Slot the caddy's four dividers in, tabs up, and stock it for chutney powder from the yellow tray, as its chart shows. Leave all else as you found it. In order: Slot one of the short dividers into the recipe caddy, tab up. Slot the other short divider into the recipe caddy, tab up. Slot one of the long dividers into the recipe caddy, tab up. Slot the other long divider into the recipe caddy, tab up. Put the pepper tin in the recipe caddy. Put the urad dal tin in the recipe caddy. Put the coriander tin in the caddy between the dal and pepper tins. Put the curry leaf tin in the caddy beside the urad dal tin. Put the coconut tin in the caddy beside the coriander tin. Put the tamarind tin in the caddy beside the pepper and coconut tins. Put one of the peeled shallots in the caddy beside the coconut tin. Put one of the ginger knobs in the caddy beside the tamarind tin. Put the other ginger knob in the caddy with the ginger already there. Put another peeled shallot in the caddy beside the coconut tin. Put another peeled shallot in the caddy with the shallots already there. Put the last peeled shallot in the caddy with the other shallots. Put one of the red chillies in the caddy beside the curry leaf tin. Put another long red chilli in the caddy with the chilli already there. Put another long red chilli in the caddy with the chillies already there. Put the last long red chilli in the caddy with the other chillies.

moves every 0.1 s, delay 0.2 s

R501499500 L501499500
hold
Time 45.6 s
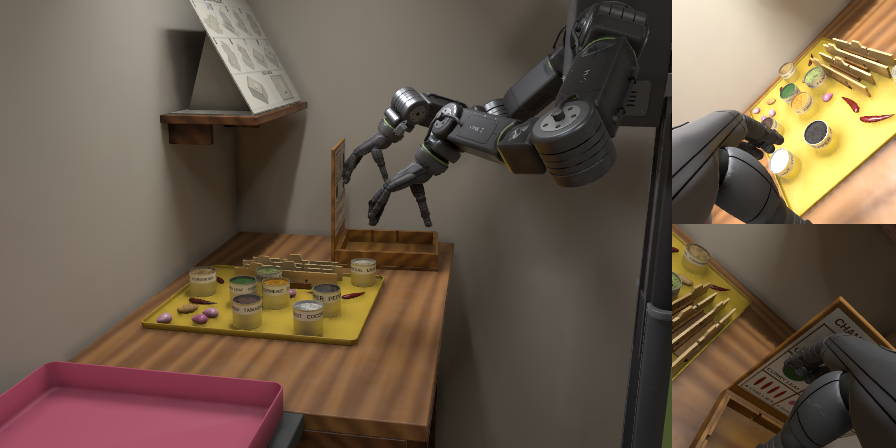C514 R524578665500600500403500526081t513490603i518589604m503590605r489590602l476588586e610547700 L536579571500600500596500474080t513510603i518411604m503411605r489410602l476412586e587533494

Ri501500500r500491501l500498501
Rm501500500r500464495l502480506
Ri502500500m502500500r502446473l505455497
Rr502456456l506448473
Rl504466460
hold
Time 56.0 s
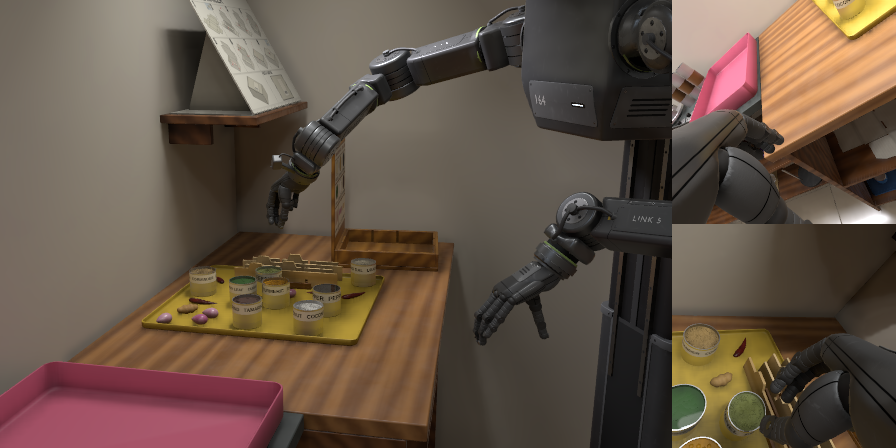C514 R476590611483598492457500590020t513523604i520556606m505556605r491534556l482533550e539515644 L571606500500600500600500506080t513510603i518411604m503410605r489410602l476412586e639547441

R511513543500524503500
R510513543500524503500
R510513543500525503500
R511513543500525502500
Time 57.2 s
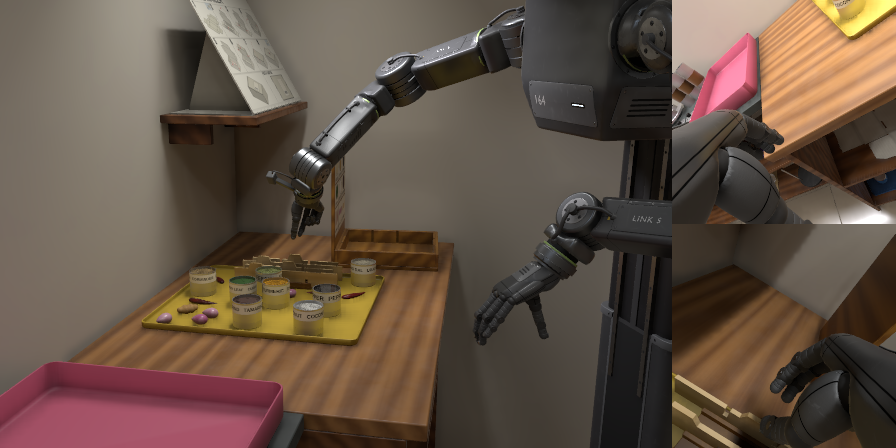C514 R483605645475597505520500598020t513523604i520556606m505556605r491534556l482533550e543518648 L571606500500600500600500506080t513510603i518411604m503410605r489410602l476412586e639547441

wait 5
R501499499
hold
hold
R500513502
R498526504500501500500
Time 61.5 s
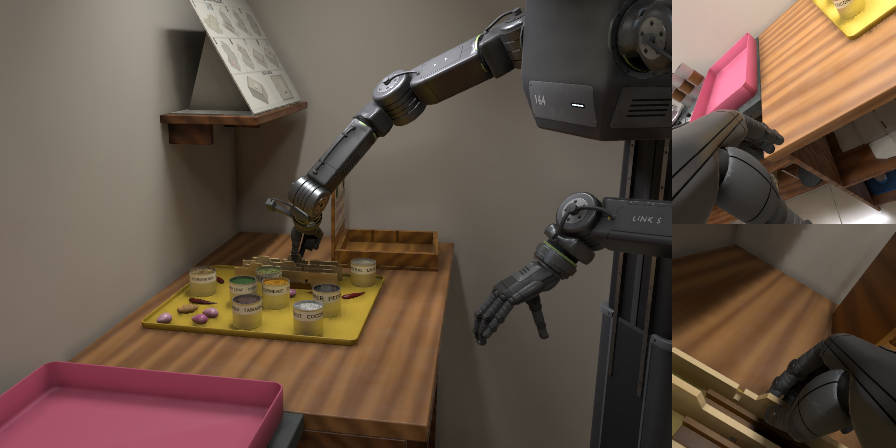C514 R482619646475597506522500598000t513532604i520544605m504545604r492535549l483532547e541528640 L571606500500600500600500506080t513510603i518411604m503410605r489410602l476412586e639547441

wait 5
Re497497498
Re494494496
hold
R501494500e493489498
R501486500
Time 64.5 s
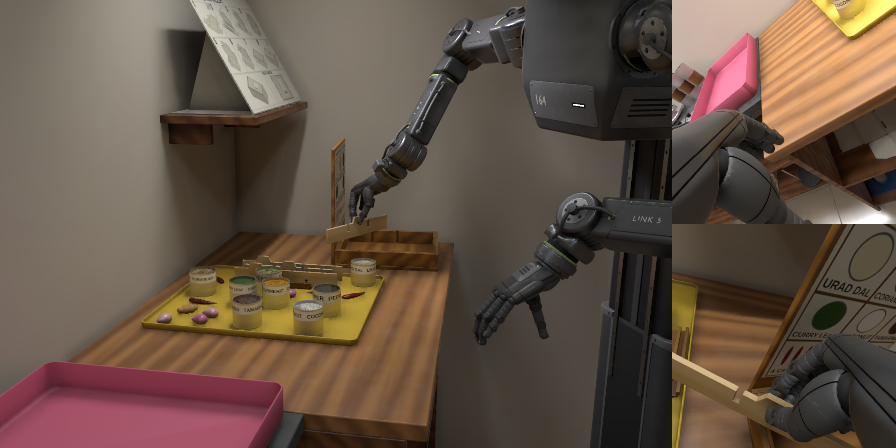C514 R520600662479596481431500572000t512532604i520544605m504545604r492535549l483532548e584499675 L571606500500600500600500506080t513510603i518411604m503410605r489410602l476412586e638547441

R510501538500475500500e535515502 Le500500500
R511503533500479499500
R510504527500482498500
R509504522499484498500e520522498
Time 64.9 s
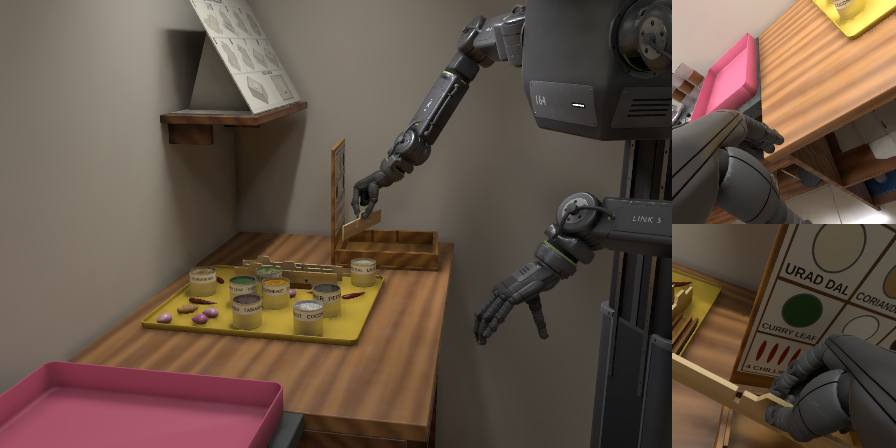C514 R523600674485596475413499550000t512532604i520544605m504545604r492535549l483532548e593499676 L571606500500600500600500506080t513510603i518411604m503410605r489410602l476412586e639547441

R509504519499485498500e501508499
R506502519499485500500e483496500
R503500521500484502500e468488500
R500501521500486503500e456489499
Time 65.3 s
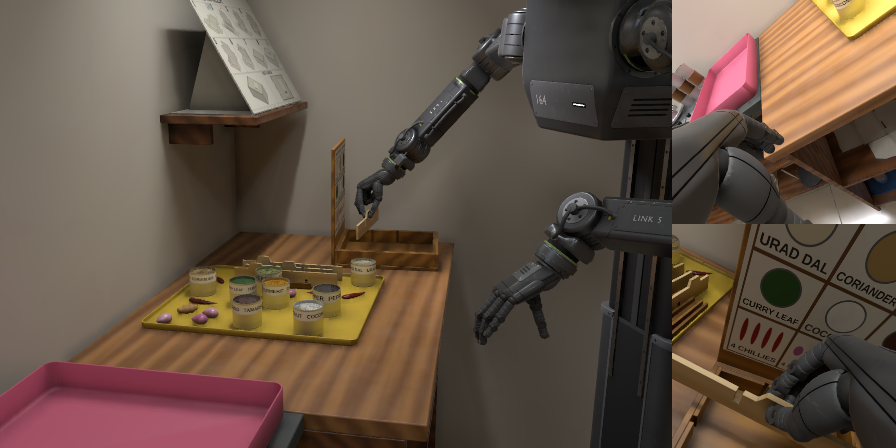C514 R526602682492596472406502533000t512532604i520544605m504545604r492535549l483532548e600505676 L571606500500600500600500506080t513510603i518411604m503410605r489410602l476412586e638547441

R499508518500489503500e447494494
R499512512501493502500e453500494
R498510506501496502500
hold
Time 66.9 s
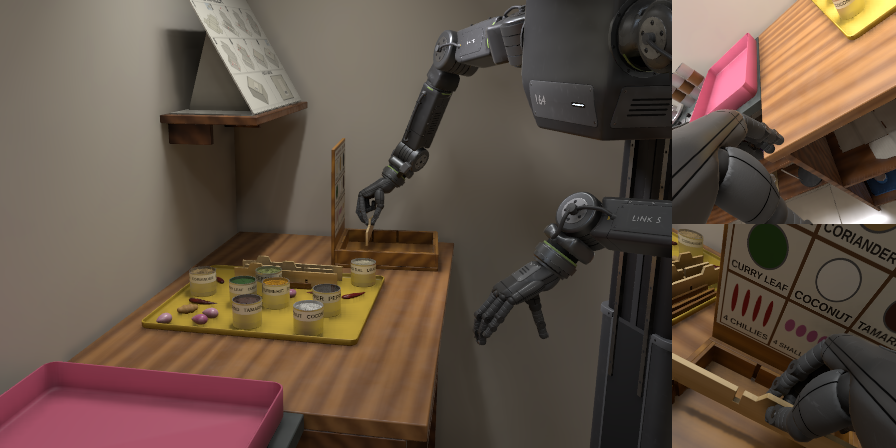C514 R528609690494595468402500518000t512532604i520544605m504545604r492535549l483532548e577505673 L571606500500600500600500506080t513510603i518411604m503410605r489410602l476412586e638547441

R501502499
R502502500e500504499
R502502500
R502502501
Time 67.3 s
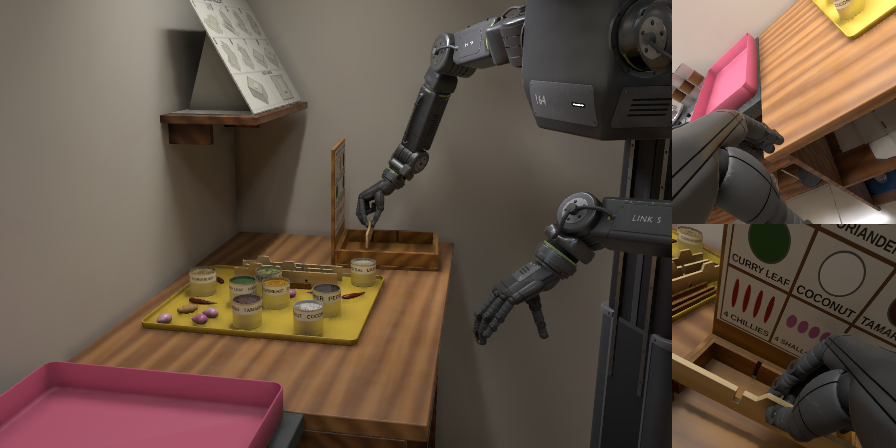C514 R528610690494595468402500518000t512532604i520544605m504545604r492535549l483532548e575506672 L571606500500600500600500506080t513510603i518411604m503410605r489410602l476412586e638547441

R501502500501500500500
R500502500502500500500
R501502499
R502502499502500500500
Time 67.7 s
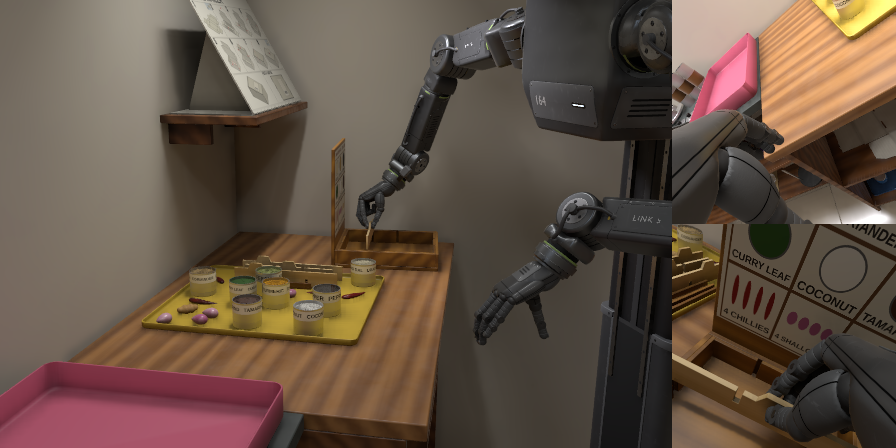C514 R528611690494595468402500518000t512532604i520544605m504545604r492535549l483532548e575507672 L571606500500600500600500506080t513510603i518411604m503410605r489410602l476412586e638547441

R501502499
R501502499502500500500
hold
hold
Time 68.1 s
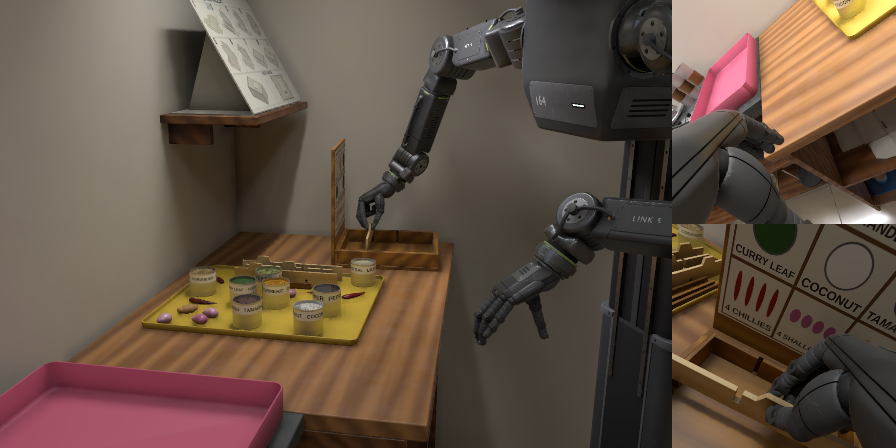C514 R528612690494595470402500518000t513532604i520544605m504545604r492535549l483532548e575507672 L571606500500600500600500506080t513510603i518411604m503410605r489410602l476412586e638547441

hold
hold
R501500500498500500500
R500501500497500499500
R500503500
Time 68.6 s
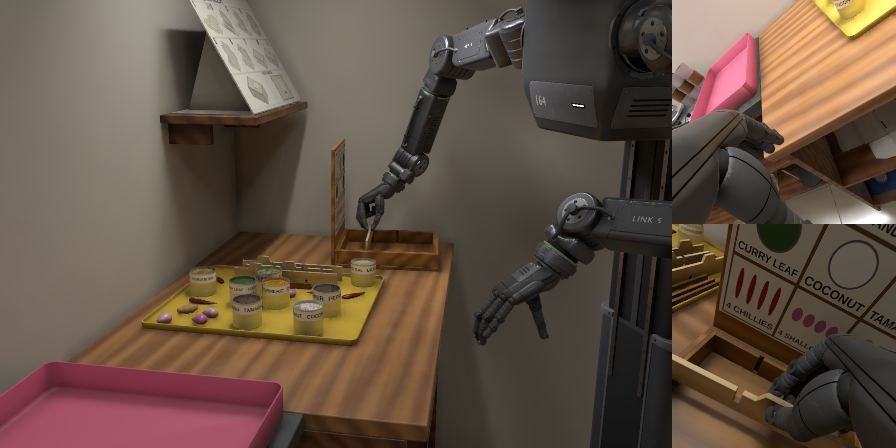C514 R528612690495596472402500518000t513532604i520544605m504545604r492535549l483532548e575507672 L571606500500600500600500506080t513510603i518411604m503410605r489410602l476412586e638547441

R501506500
R501508500
R501509499e497510497
R501509499
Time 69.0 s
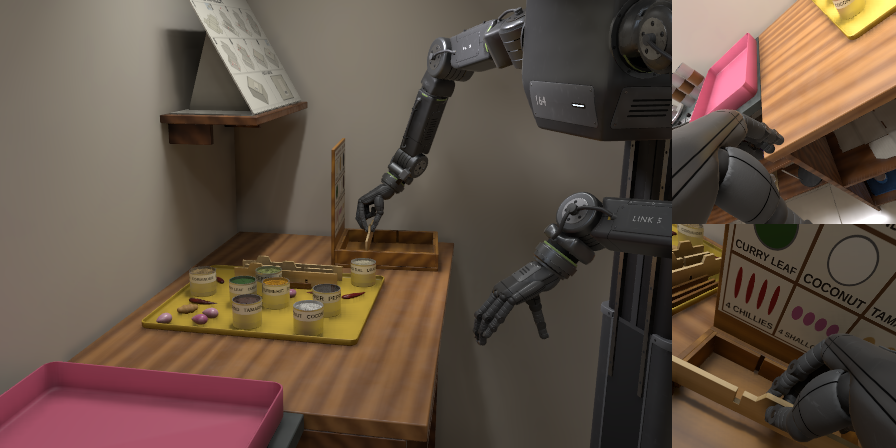C514 R528613690495595469402501518000t512532604i520544605m504545604r492535549l483532548e573508671 L571606500500600500600500506080t513510603i518411604m503410605r489410602l476412586e638547441

R501509499
R501508499
R501508499
R501507499
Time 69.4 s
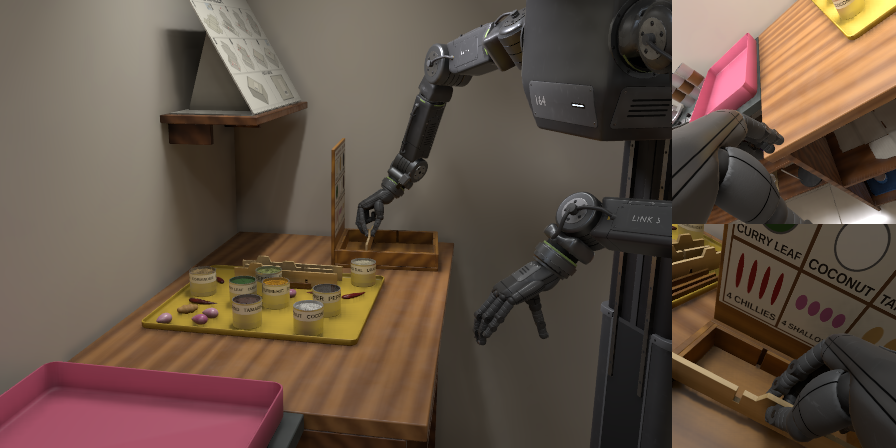C514 R528616690496595469402501518000t512532604i520544605m504545604r492535549l483532548e572512670 L571606500500600500600500506080t513510603i518411604m503410605r489410602l476412586e638547441

R501505499
R501503499
hold
hold
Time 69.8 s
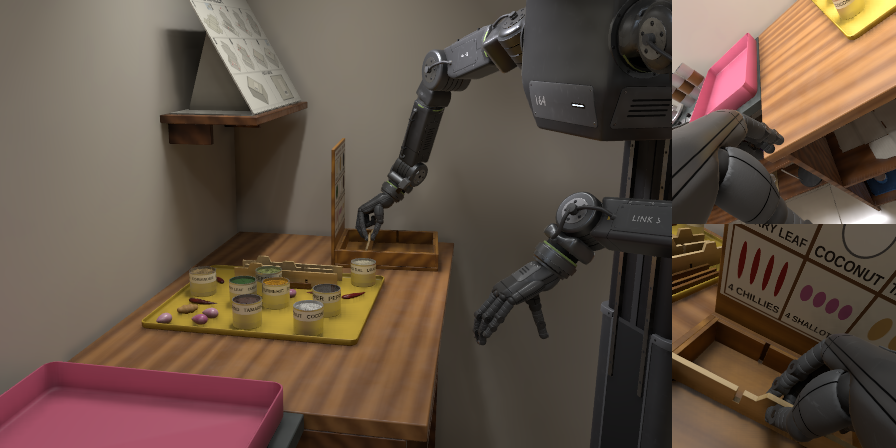C514 R528619690495595469402501518000t512532604i520544605m504545604r492535549l483532548e570514669 L571606500500600500600500506080t513510603i518411604m503410605r489410602l476412586e638547441

hold
R501500499t501508497i499495498m500497498l500499501e502502501
Rt500499500i500499500m500499500l500500501e503501501
Ri500501500m500501500l500501500
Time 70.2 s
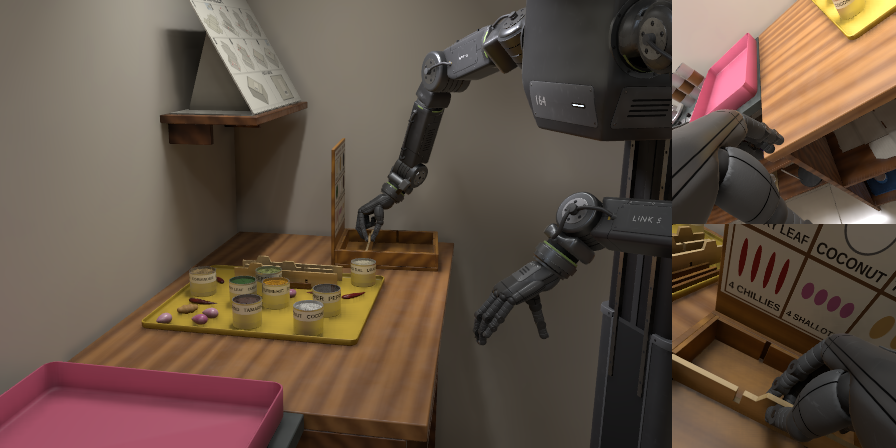C514 R528619690495595469402501518000t512532604i520544605m504545604r492535549l483532548e570515669 L571606500500600500600500506080t513510603i518411604m503410605r489410602l476412586e638547441

Rt500499500i500502500m500502500l500501499
R501499499t500498500i500502500m500502500
R501496500t500497500i500503500m500503500e506498503
R501489499t500493500i500509499m500507500r500500502l500500501e510491507
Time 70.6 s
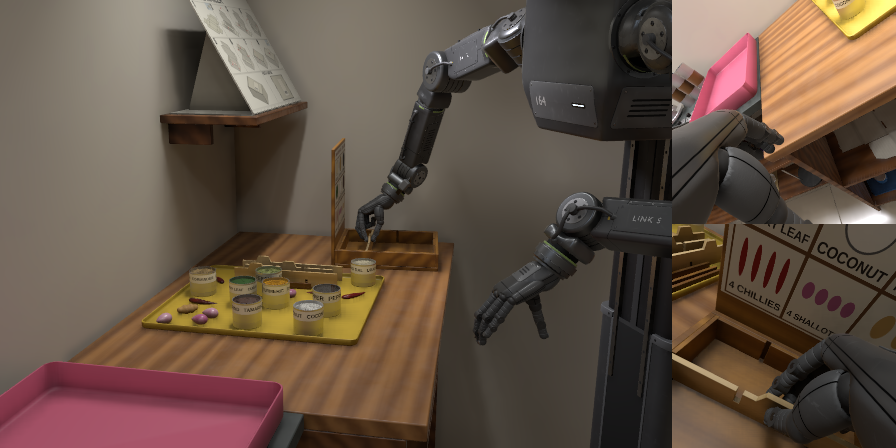C514 R528620690496595469402501518004t512530604i520546606m504547605r492535549l482532548e571515669 L571606500500600500600500506080t513510603i518411604m503410605r489410602l476412586e638547441

R501481499t500495500r500500503
R502473497i500507500m501505501r500499503
R505469493m501503501r500500502l500500501
R513466482t500499500r500500502
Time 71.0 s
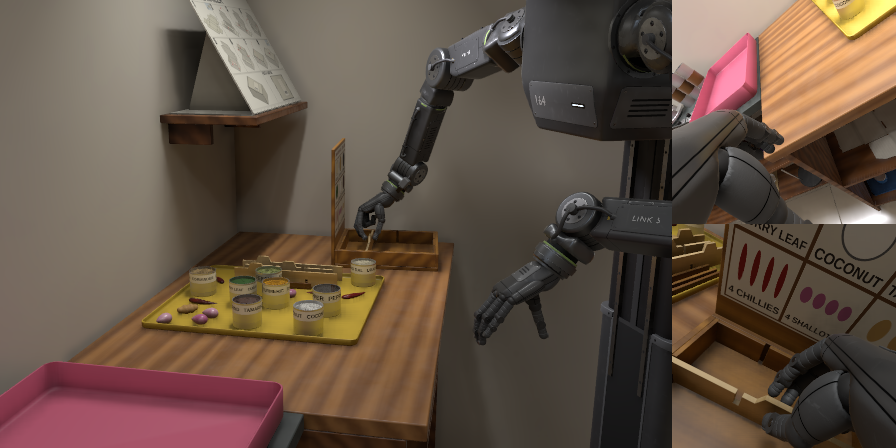C514 R528617690496595469402501518015t512525604i520553605m505553604r492535550l482532548e573513670 L571606501500600500600500506080t513510603i518411604m503410605r489410602l476412586e638547441

R521465470r500500502l500501501
R529465459
R533466452r500500502
R535467449
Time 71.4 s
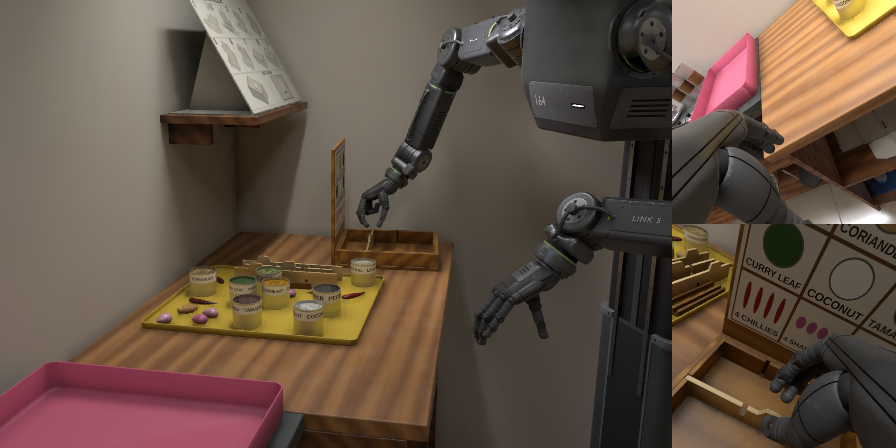C514 R531608686495595470402501518020t512524604i520556605m505555605r492534553l482532549e581501674 L571606500500600500600500506080t513510603i518411604m503410605r489410602l476412586e638547441

R534469450r500500502
R530473455e548479499
R525478463e545487497
R517486474
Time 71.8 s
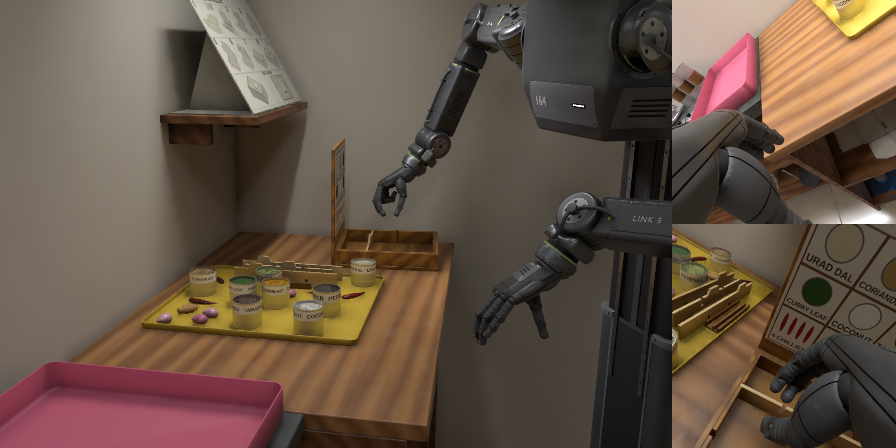C514 R540598672495595470402501518020t512523604i520556605m505556605r492534555l482533550e595489676 L571606500500600500600500506080t513510603i518411604m503410605r489410602l476412586e638548441

R510492485
hold
hold
hold
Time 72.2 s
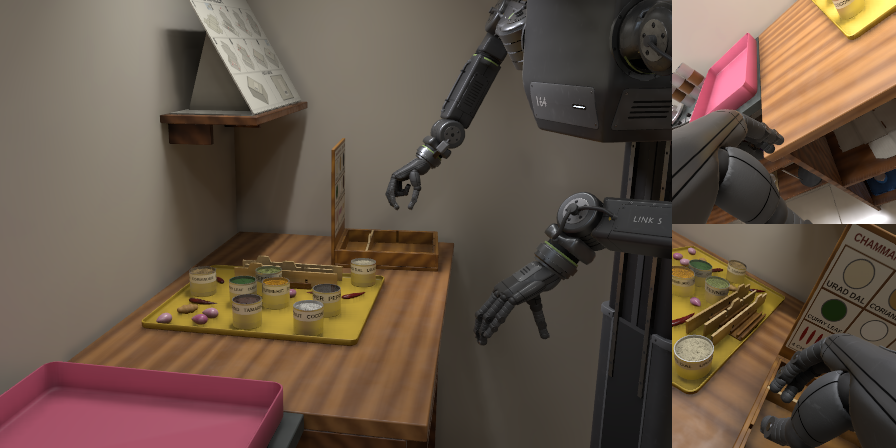C514 R547592663495595470402501518020t512523604i520556605m505556605r492534555l482533550e607486675 L571606500500600500600500506080t513510603i518411604m503410605r489410602l476412586e638548441

hold
hold
hold
R500500498
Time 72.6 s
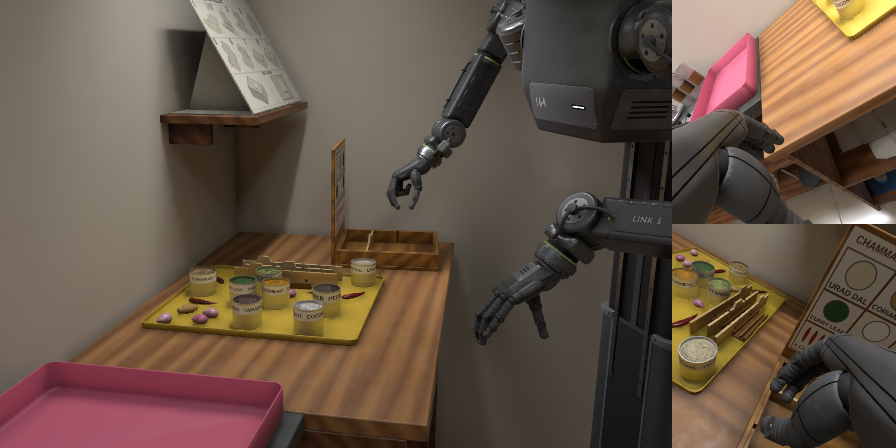C514 R547592662495595469402501518020t512523604i520556605m505556605r492534555l482533550e607486675 L571606500500600500600500506080t513510603i518411604m503410605r489410602l476412586e638548441

R496500495500498500500
R488500488500494500500
R478501479501488499500
R468502467501483499500
R459503453502478498500
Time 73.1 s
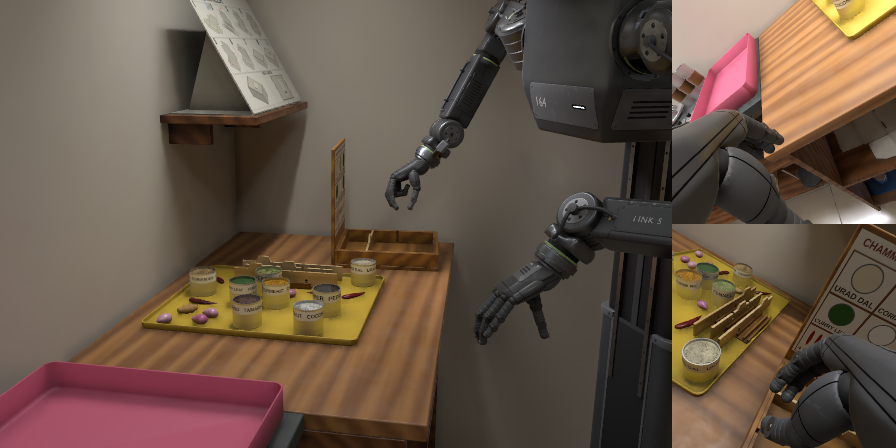C514 R545592660497595469401501515020t512523604i520556605m505556605r492534555l482533550e606486675 L571606500500600500600501506080t513510603i518411604m503410605r489410602l476412586e638548441

R453504438502473499500
R449505423502470500500
R448505408502468502500
R448503394501468504500
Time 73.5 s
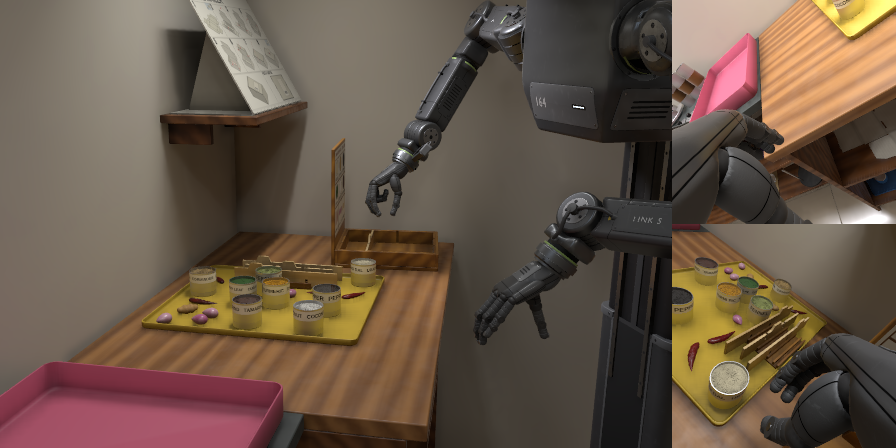C514 R533593646506596471400503491020t512523604i520556605m505556605r492534555l482533550e595490676 L571606500500600500600500506080t513510603i518411604m503410605r489410602l476412586e638548441

R451498383499470507500
R454491375497474510500e444559474
R458482373495479512500e453567468
R461474376492487514500e466577462
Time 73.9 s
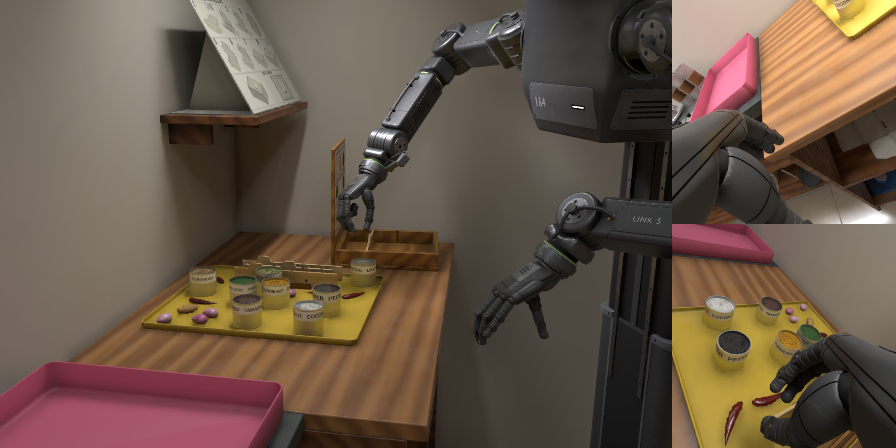C514 R516594614511596475409500458020t512523604i520556605m505556605r492534555l482533550e577502673 L571606500500600500600500506080t513510603i518411604m503410605r489410602l476412586e638548441

R463464388489496514500e479583457
R462457408487506514500e492583453
R461454433485516511500e505582450
R460457462485525508500e518578448
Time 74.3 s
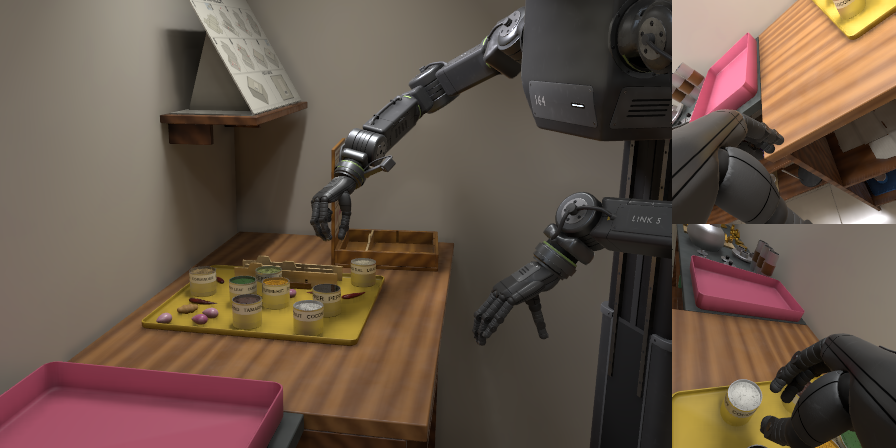C514 R503587576503595469418485445020t512523604i520556605m505556605r492534555l482533550e563523662 L571606500500600500600500506080t513510603i518411604m503410605r489410602l476412586e639547441

R461465492485532503500e529573447
R464478520487538499500e538566447
R472493544488542494500e544558449
R482509561490543489500e547549451
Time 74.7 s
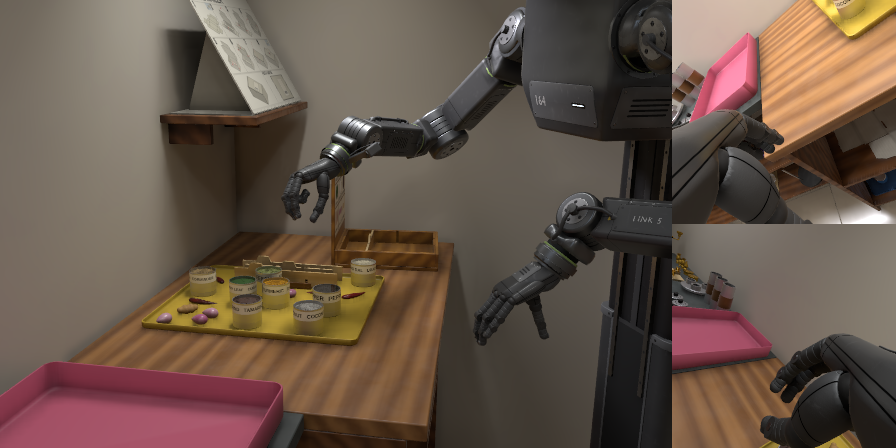C514 R490573562486589456409471470020t512523604i520556605m505556605r492534555l482533550e565547647 L571606500500600500600500506080t513510603i518411604m503410605r489410602l476412586e639547441

R494522571492542486500e547540454
R505531573494539484500e545531458
R514535570495536484500e541523463
R519535561497530485500e535517469
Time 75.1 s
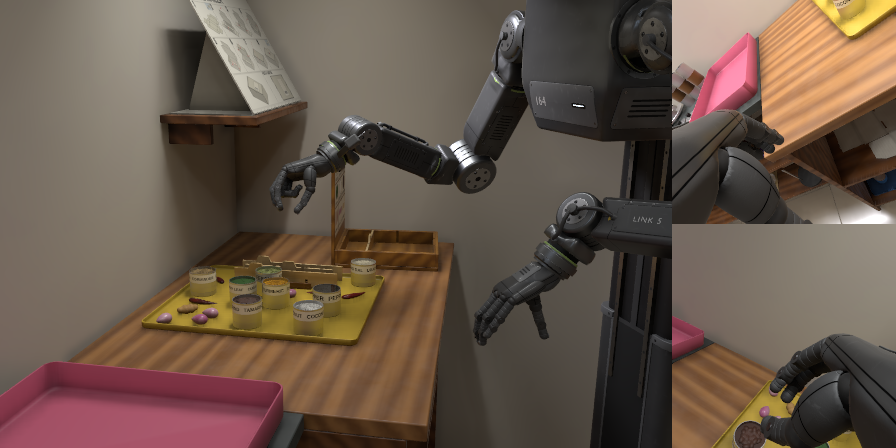C514 R483575580476586454403481514020t512523604i520556605m505556605r492534555l482533550e578564632 L571606500500600500600500506080t513510603i518411604m503410605r489410602l476412586e638547441

R520530549498524487500e528512476
R517522535499517491500e520508483
R512514521500510494500
hold
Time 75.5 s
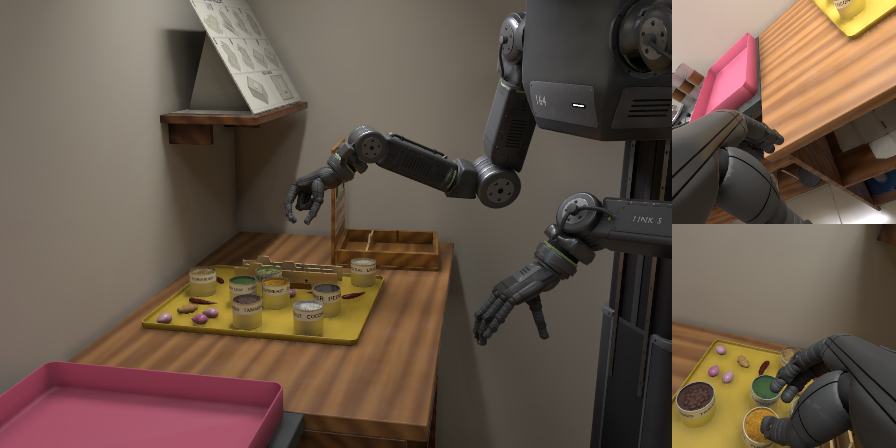C514 R488585598476587458411497545020t512523604i520556605m505556605r492534556l482533550e590570622 L571606500500600500600500506080t513510603i518411604m503410605r489410602l476412586e638547441

hold
R502500502500501500500
hold
hold
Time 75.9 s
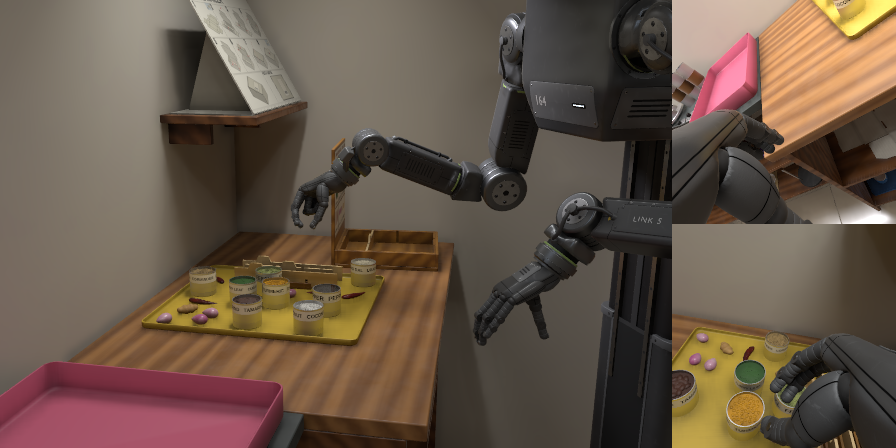C514 R490588602477588459413500550020t512523604i520556605m505556605r492534556l482533550e593571620 L571606500500600500600500506080t513510603i518411604m503410605r489410602l476412586e638547441

R501499500
hold
R500500501500501500500
R499501505501506499500
R498503509502512499500
R496506514503518498500e495501493
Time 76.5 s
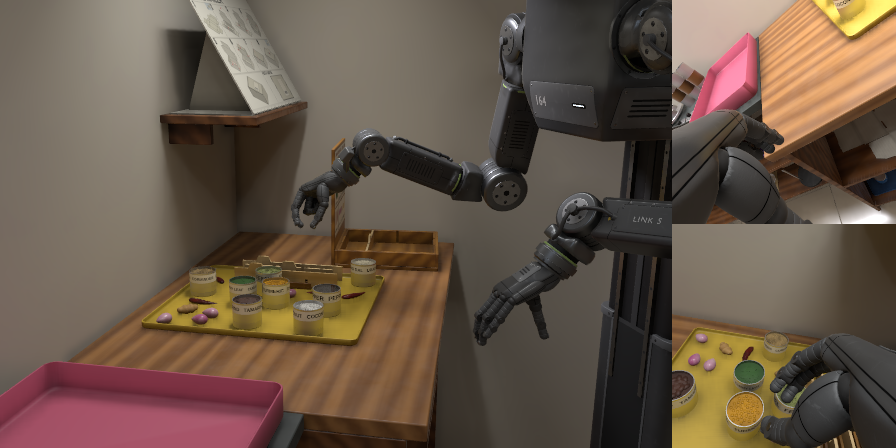C514 R490588602476588459414500551020t512523604i520556605m505556605r492534556l482533550e593571619 L571606500500600500600500506080t513510603i518411604m503410605r489410602l476412586e638547441

R495507517503522498500e493501493
R494508519504524497500e490500495
R494508520504525497500e487499496
R493508521504526497500e484500492
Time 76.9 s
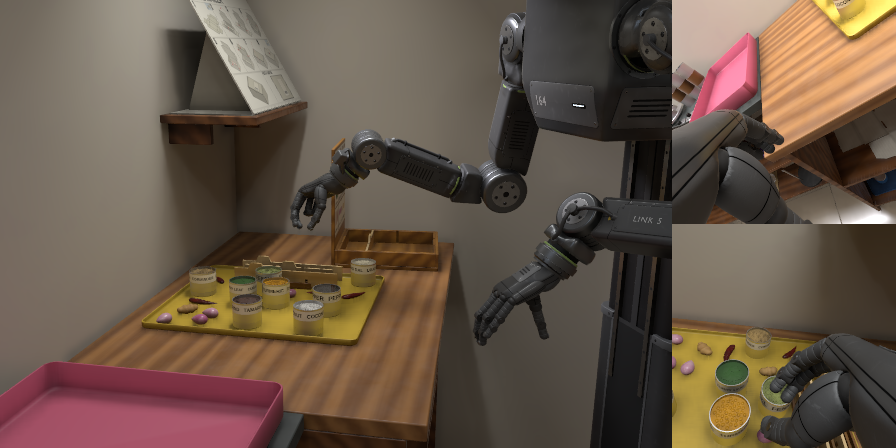C514 R489590605472590465423500563020t512523604i520556605m505556605r492534556l482533550e592572617 L571606500500600500600500506080t513510603i518411604m503410605r489410602l476412586e638547441

R493507521503526497500e482500487
R493508521503526496500e481501482
R493508521502526496500e479500478
R493508521502526496500e477500467
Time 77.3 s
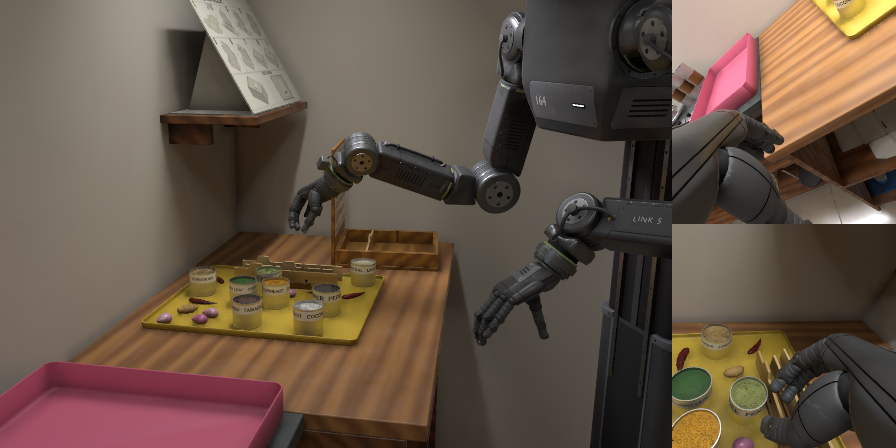C514 R487592612467592477443500582020t512523604i520556605m505556605r492534556l482533550e587572615 L571606500500600500600500506080t513510603i518411604m503410605r489410602l476412586e638547441

R493508521502526496500e475498456
R493508520502526495500e473495450
R493509520502526495500e469491451
R493509519501526495500e466487456
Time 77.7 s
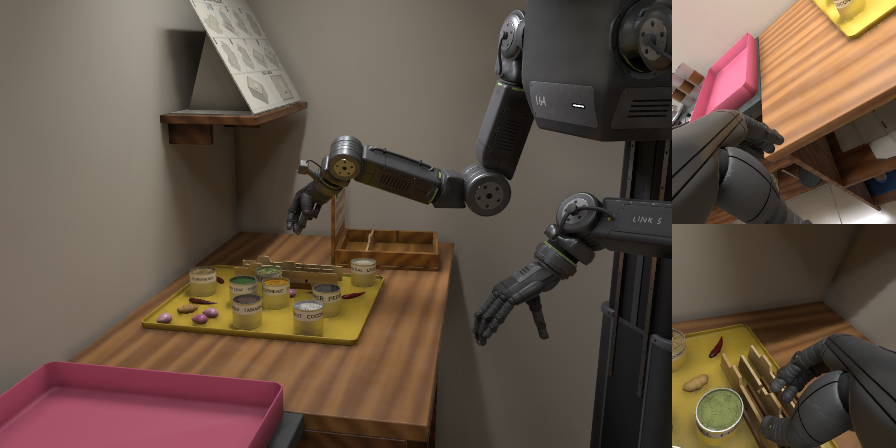C514 R484595619466593488468500595020t512523604i520556605m505556605r492534556l482533550e581572606 L571606500500600500600500506080t513510603i518411604m503410605r489410602l476412586e638548441

R493509519501526495500e464483462
R493509520501526495500e462480469
R493511519500524495500e462479478
R495517514500519496500e471484492
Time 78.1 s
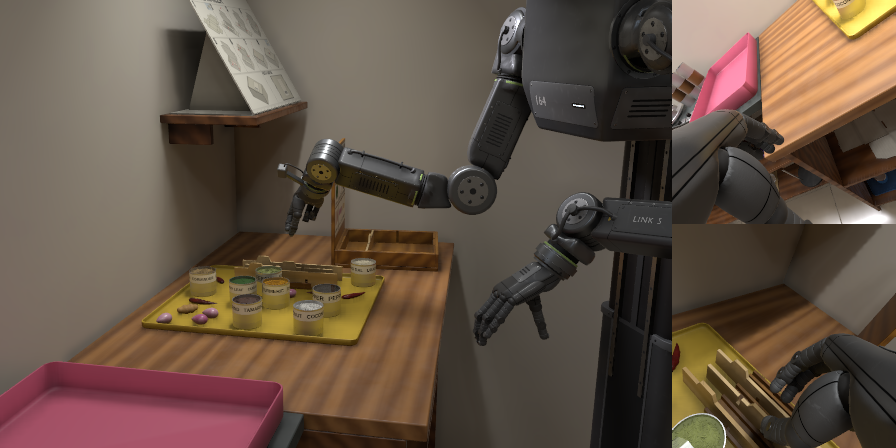C514 R481598626469595498495500600020t512523604i520556605m505556605r492534556l482533550e571568592 L571606500500600500600500506080t513510603i518411604m503410605r489410602l476412586e639547441

R497522510500513497500e481491504
R499518506500508499500e491496508
hold
hold
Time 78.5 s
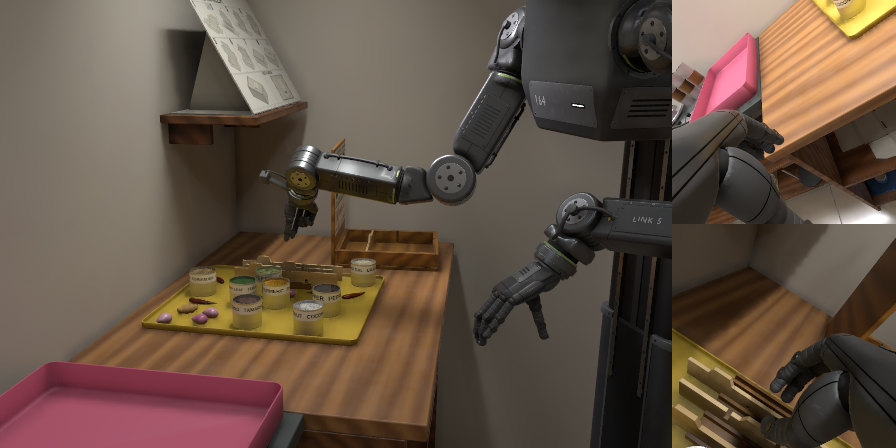C514 R479603631474597505518500598020t512523604i520556605m505556605r492534556l482533550e561563588 L571606500500600500600500506080t513510603i518411604m503410605r489410602l476412586e639547441

R501501500500500500500
hold
R501500500
hold
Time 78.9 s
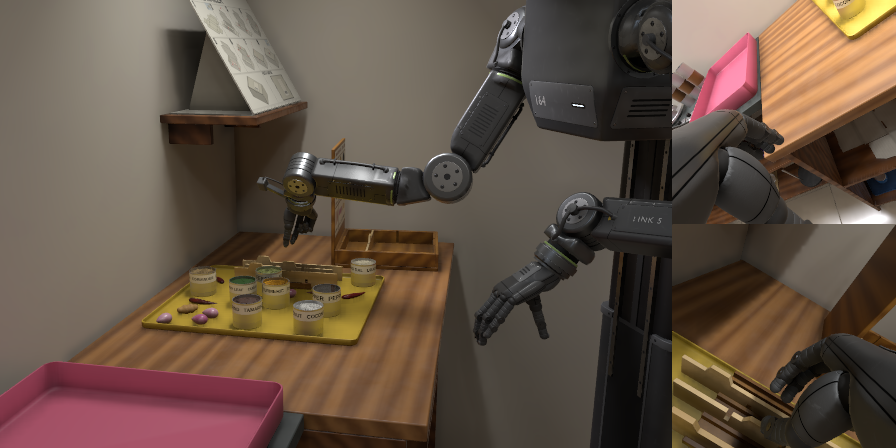C514 R479605632475597505521500598020t512523604i520556605m505556605r492534556l482533550e560563589 L571606500500600500600500506080t513510603i518411604m503410605r489410602l476412586e639547441

hold
R501500502
hold
hold
hold
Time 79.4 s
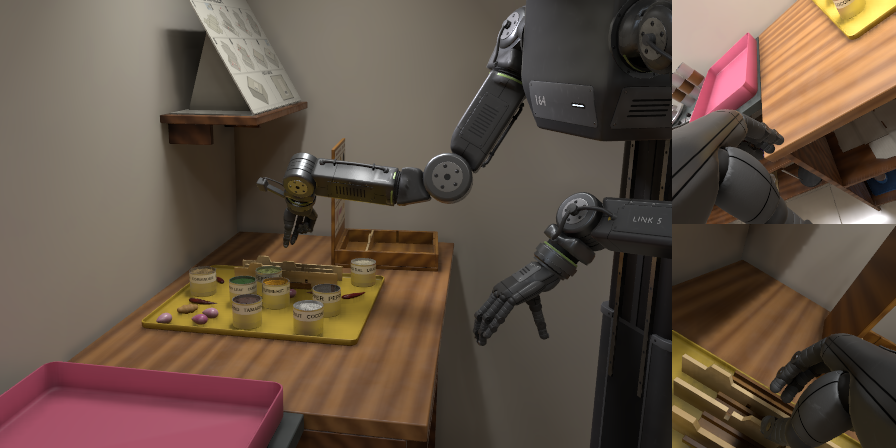C514 R479606632475597505521500598020t512523604i520556605m505556605r492534556l482533550e560563589 L571606500500600500600500506080t513510603i518411604m503410605r489410602l476412586e639547441

R501514501e500501507
R501527501
R501534501
R501531501
R501525500
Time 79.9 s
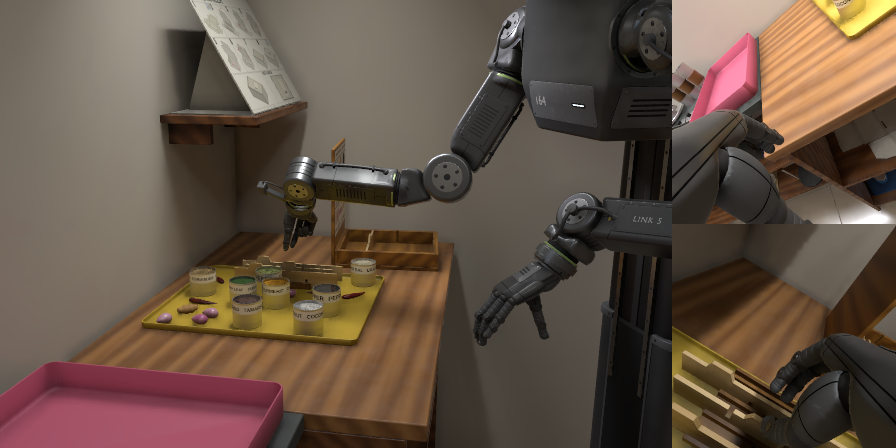C514 R479609632475597506521500598020t512523604i520556605m505556605r492534556l482533550e560563591 L571606500500600500600500506080t513510603i518411604m503410605r489410602l476412586e639547441

R502519500
R502512500
hold
hold
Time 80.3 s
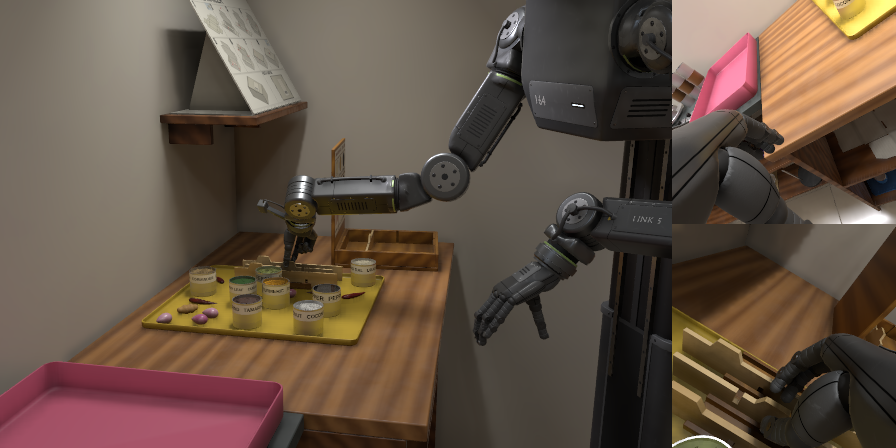C514 R479618632475597506521500598020t512523604i520556605m505556605r492534556l482533550e560563593 L571606500500600500600500506080t513510603i518411604m503410605r489410602l476412586e639547441

hold
hold
Rt500502501i500497500m500497500
Rt500504501i500494500m500495500
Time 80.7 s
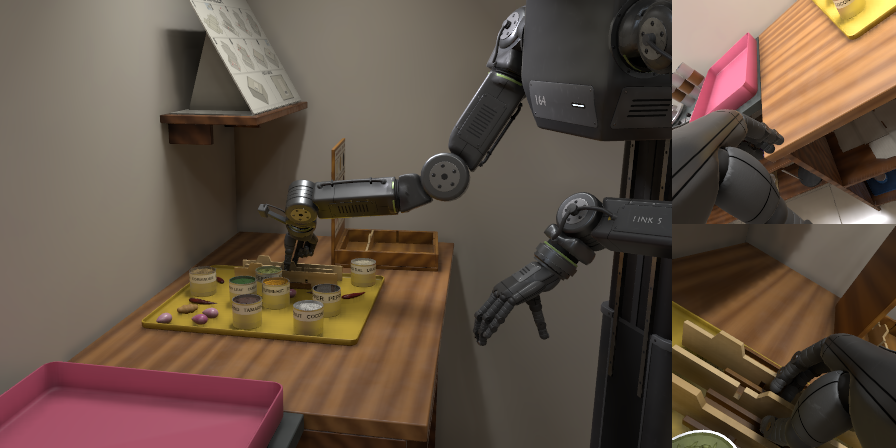C514 R480619632475597505521500598020t512523604i520556605m505556605r492534556l482533550e560563593 L571606500500600500600500506080t513510603i518411604m503410605r489410602l476412586e639547441

Rm500495500
Rt500506500i500494500m500495500
Rt500507500i500494500m500495500
Ri500494500m500495500
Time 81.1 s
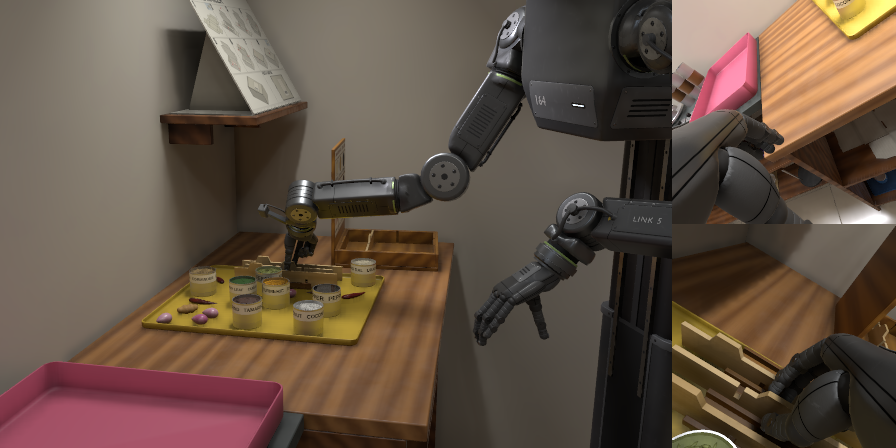C514 R480619632475597505521500598013t512526605i520551606m505551605r492534556l482533550e560563593 L571606500500600500600500506080t513510603i518411604m503410605r489410602l476412586e639547441

Rt500506500i500494500m500494500
Rt500503499i500498499m500498499
Rt501510496i499495498m499497498r500500499
Rt502517493i497492496m499494496r500500497l501500498
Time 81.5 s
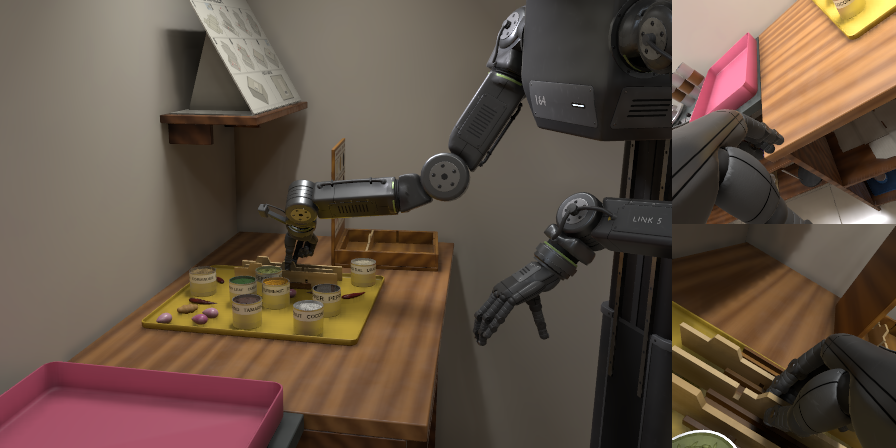C514 R480619632475597505521500598003t512531606i521546606m506546606r492534556l482533550e560563593 L571606500500600500600500506080t513510603i518411604m503410605r489410602l476412586e639547441

Rt503521491i498492496m499493496
Ri498493496
Rr500500498l501500498
Rr500500498
